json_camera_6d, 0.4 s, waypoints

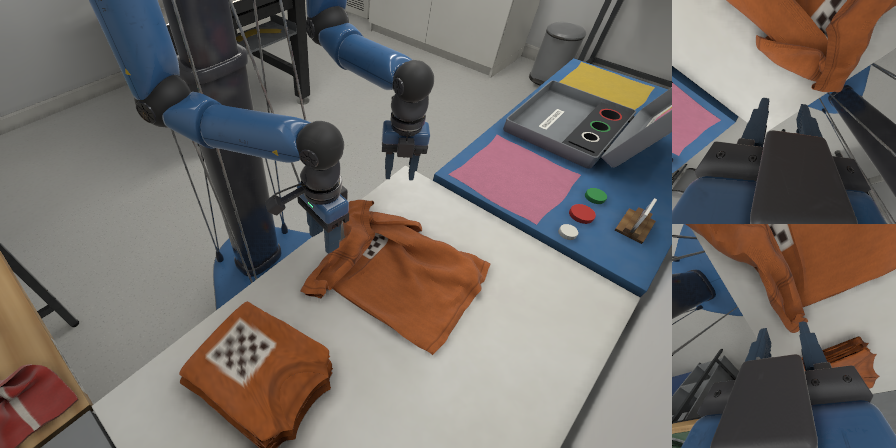R -23 26 794, 1 66 75, 61 59 -53, 42. L 146 -119 921, 0 67 75, -100 -6 6, 42. Base. Camera 738, 0 -66 -75
{"right": {"position": [-0.023, 0.026, 0.794], "rotation": [0.795, -0.458, 0.399, 0.607, 0.592, -0.530], "gripper": 0.042}, "left": {"position": [0.146, -0.119, 0.921], "rotation": [-0.080, 0.745, -0.663, -0.997, -0.057, 0.057], "gripper": 0.042}, "base": [0.000, 0.000, 0.000]}

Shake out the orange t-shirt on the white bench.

{"right": {"position": [-0.016, 0.031, 0.794], "rotation": [0.789, -0.460, 0.406, 0.614, 0.610, -0.502], "gripper": 0.042}, "left": {"position": [0.144, -0.113, 0.922], "rotation": [-0.208, 0.731, -0.649, -0.978, -0.153, 0.141], "gripper": 0.042}, "base": [0.000, 0.000, 0.000]}
